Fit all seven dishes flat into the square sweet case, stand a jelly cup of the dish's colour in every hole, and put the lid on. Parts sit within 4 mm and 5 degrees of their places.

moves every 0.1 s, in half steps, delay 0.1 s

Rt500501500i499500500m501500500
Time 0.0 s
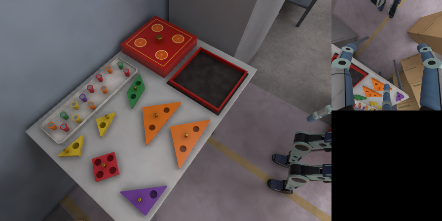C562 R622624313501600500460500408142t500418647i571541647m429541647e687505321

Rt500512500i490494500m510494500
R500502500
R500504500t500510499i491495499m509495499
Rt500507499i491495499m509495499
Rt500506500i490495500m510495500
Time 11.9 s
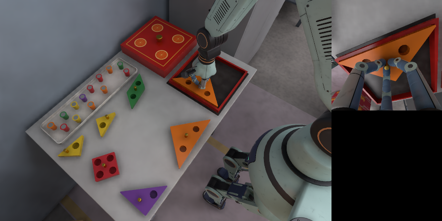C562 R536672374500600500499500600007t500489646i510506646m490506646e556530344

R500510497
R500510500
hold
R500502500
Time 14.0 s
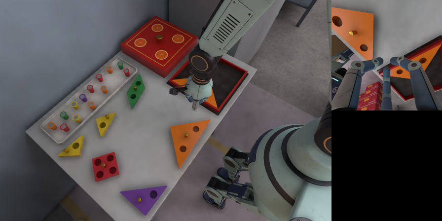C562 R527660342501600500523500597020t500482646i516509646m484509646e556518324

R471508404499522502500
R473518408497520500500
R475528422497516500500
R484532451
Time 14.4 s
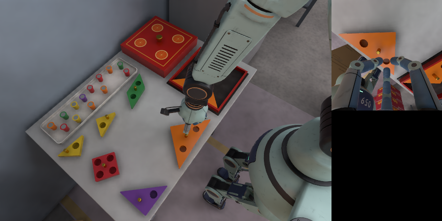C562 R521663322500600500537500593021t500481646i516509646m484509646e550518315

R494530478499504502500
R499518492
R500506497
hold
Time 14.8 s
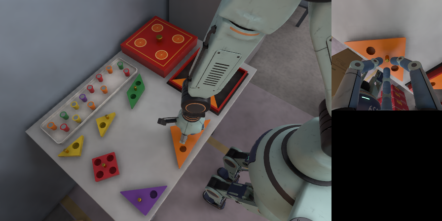C562 R520668317500600500540500592021t500481646i516509646m484509646e544522313

hold
hold
R500510503
R500520503
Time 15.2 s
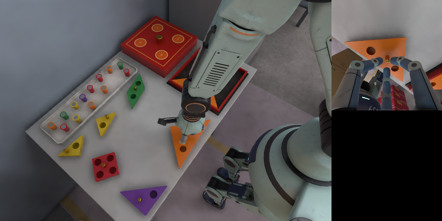C562 R520668317500600500540500592021t500481646i516509646m484509646e544522313

R499530502t500503499i495497498m505497498
R499534502t500503500i496498500m504498500
R499526502t500503501
R500516500t500503501i498499501m502499501
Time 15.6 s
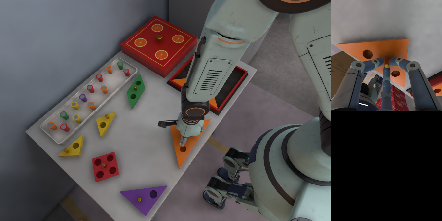C562 R520675318500600499540500592014t500484646i513507646m487507646e539526315

Rt500504500i497498500m503498500
Rt500504500i497498500m503498500
Rt500501499i497499499m502498499
R500502500t500505497i492495495m508495495
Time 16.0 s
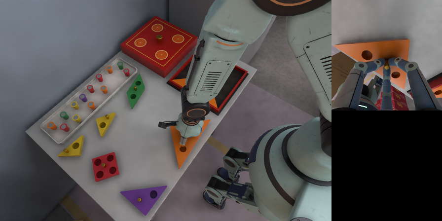C562 R520675318500600500540500592010t500487647i511506647m489506646e538527315

R500488500t500510494i486492491m513492491
R500468503500498500500t500511494i485492491m514492491
R505442521500490500500
R508428543500480500500
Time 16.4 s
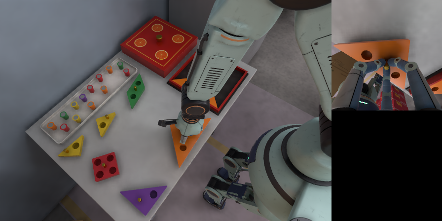C562 R520671318500600500539500592007t500488645i510505645m490505645e541525314

R510446557500458500500
R511470563501438498500
R510486564501430498500
R509492562501428498500
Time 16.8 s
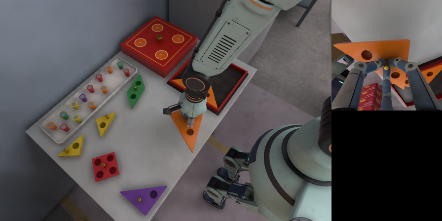C562 R522661331500600500505501600007t500488645i510505645m490505645e552518317

R511498563501426498500
R511500563501426498500
R509498562502426501500
R510498560502426501500
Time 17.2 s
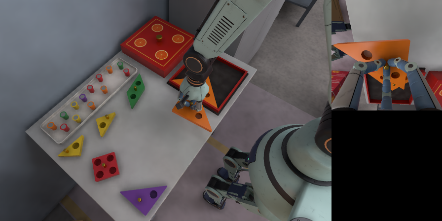C562 R524660344500600499451501587007t500488645i510505645m490505645e554519323

R512500561501426498500
R512500561501426498500
R509498562503426500500
R510498560503428500500
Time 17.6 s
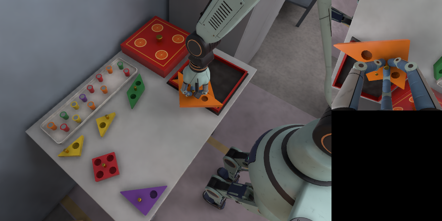C562 R526660358500600499413500549007t500488645i510505645m490505645e556520329

R510500560501428498500
R510500560501426498500
R511500563503426500500
R511498563502428501500
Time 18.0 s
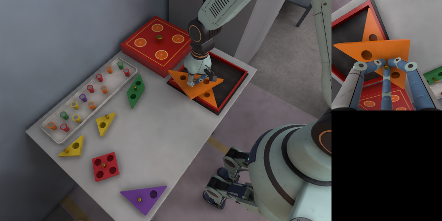C562 R529660371500600499400500496007t500488645i510505645m490505645e557523335

R509498562500428500500
R510500560501428498500i487492492
R510502560503426500500
R510506560503428500500
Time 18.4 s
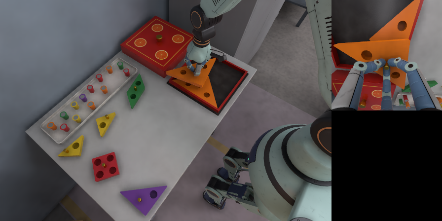C562 R531661384500600499417500444007t500488645i510505645m490505645e558526341

R510512567501432498500
R512522568501440498500
R509530552500462500500
R505528526502486501500
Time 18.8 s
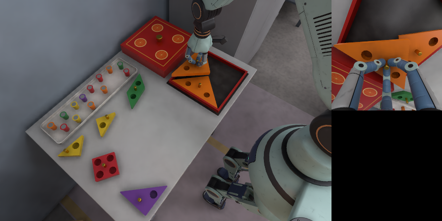C562 R533664398500600499452500413007t500488645i510505645m490505645e559533350

R503516510
R500504503
hold
hold
hold
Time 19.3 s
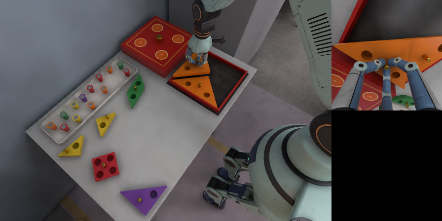C562 R533668401500600500454500411007t500488645i510505645m490505645e558536353

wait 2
R500502497
R498504496501498498500
R498506496
R498508499500500500500
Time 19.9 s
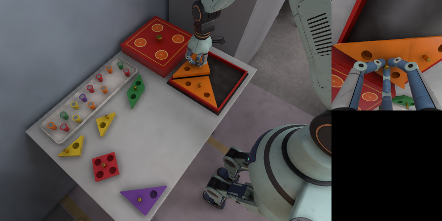C562 R533668400500600500454501411007t500488645i510505645m490505645e558536353

R500510500
R502512501
R500510500
R498510499
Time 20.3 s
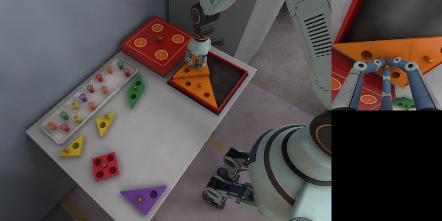C562 R533670400500600500454500411007t500488645i510505645m490505645e557538354

R496510499
R496510499
R498510499
R500510500
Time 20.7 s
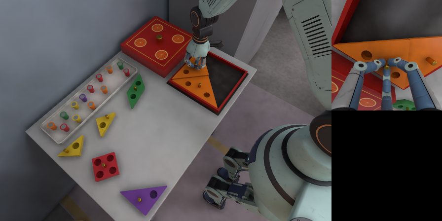C562 R533673400500600500454500411007t500488645i510505645m490505645e556540355

R500508500
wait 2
Rt500506497i493495496m508496496
R500500500t500501500i499500500m501500500
R500498500t500498500i502501500m498501500
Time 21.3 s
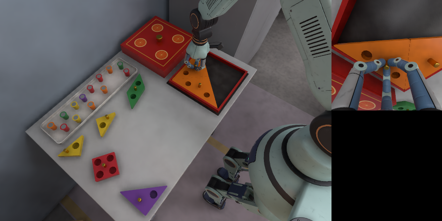C562 R532674400500600500454501411007t500488645i510505645m490505645e556540355

R500496500t500497500i503502500m497502500
R500484500
R500468500
R500446500t500498500i502501500m498501500
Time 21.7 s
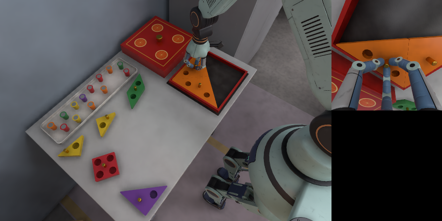C562 R532672400500600500454501411014t500485646i513507645m487507645e556539354

R500430500t500498501i502502501m498501501
R502438501t500498501i502502501m497501501
R501458498t500498501m498501501
R500480500
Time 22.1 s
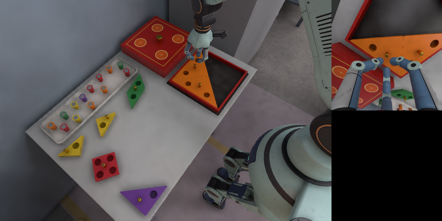C562 R533659400500600501454501411018t500483646i515509646m485508646e560532349

Ri501500500
hold
Ri501500500
B501501500
B503504500
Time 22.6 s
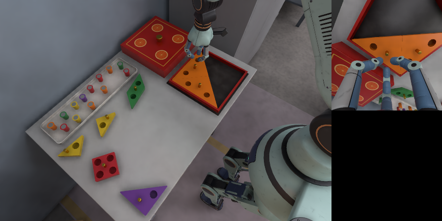C562 R533657400500600500454501411020t500482647i516509646m485509646e560530348

B507510500
B513517500
R497500498500500500500 B518523500
B521528499
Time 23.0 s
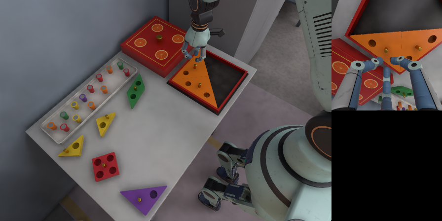C562 R528657399500600500454500411020t500482647i516509646m485509646e556530347

B524532499
R498500499 B525533500
B526534500
B525532500
